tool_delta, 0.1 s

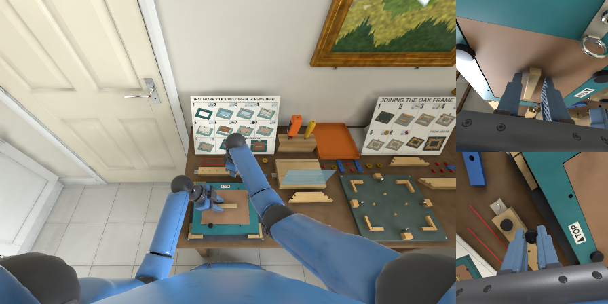R 29 807 451, 0 100 0, -34 0 -94, 19. L -37 814 297, 55 83 0, 0 0 100, 31. Base. Head 0 55. Camera 858, 0 82 57, 100 0 0

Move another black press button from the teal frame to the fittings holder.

R483475506501499500482 L501500501500500500500 B500500500 E499500
